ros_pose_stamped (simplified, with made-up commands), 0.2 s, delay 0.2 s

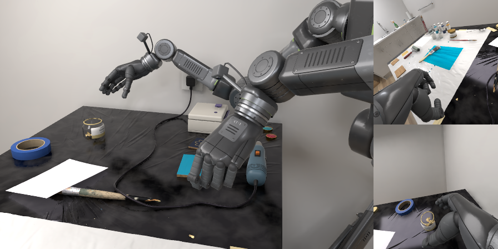R 486 -684 151, 66 25 -71, 37 -93 1, 92, tips 15 -7 124, 21 100 125, 4 101 125, -12 101 122, -28 101 104. L 526 -55 142, 5 -20 -98, -96 -29 1, 16, tips 16 -23 106, 17 -66 108, 6 -44 73, -10 -40 65, -21 -39 59. Camera 834 388 473, -47 -80 -37, -86 51 0
right_pose: {position: {x: 0.4855, y: -0.6839, z: 0.1510}, orientation: {x: -0.908, y: -0.175, z: -0.376, w: 0.065}}
right_gripper: {position: 0.0924}
right_thumb: {thumb_x: 0.0152, thumb_y: -0.0068, thumb_z: 0.1243}
right_index: {index_x: 0.0210, index_y: 0.1004, index_z: 0.1253}
right_middle: {middle_x: 0.0040, middle_y: 0.1006, middle_z: 0.1253}
right_ring: {ring_x: -0.0125, ring_y: 0.1006, ring_z: 0.1217}
right_little: {little_x: -0.0282, little_y: 0.1008, little_z: 0.1043}
left_pose: {position: {x: 0.5265, y: -0.0549, z: 0.1416}, orientation: {x: 0.798, y: -0.594, z: 0.081, w: 0.067}}
left_gripper: {position: 0.0163}
left_thumb: {thumb_x: 0.0164, thumb_y: -0.0234, thumb_z: 0.1062}
left_index: {index_x: 0.0175, index_y: -0.0655, index_z: 0.1077}
left_middle: {middle_x: 0.0060, middle_y: -0.0438, middle_z: 0.0734}
left_ring: {ring_x: -0.0099, ring_y: -0.0401, ring_z: 0.0655}
left_little: {little_x: -0.0209, little_y: -0.0389, little_z: 0.0591}

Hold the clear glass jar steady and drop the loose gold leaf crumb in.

right_pose: {position: {x: 0.5083, y: -0.6973, z: 0.1149}, orientation: {x: -0.913, y: -0.161, z: -0.368, w: 0.067}}
right_gripper: {position: 0.0917}
right_thumb: {thumb_x: 0.0151, thumb_y: -0.0071, thumb_z: 0.1243}
right_index: {index_x: 0.0211, index_y: 0.0996, index_z: 0.1253}
right_middle: {middle_x: 0.0040, middle_y: 0.1005, middle_z: 0.1253}
right_ring: {ring_x: -0.0125, ring_y: 0.1004, ring_z: 0.1217}
right_little: {little_x: -0.0282, little_y: 0.1013, little_z: 0.1042}
left_pose: {position: {x: 0.5390, y: -0.0646, z: 0.1117}, orientation: {x: 0.786, y: -0.615, z: 0.056, w: 0.044}}
left_gripper: {position: 0.0019}
left_thumb: {thumb_x: 0.0182, thumb_y: -0.0359, thumb_z: 0.1026}
left_index: {index_x: 0.0194, index_y: -0.0549, index_z: 0.1030}
left_middle: {middle_x: 0.0060, middle_y: -0.0437, middle_z: 0.0710}
left_ring: {ring_x: -0.0099, ring_y: -0.0401, ring_z: 0.0631}
left_little: {little_x: -0.0212, little_y: -0.0390, little_z: 0.0575}
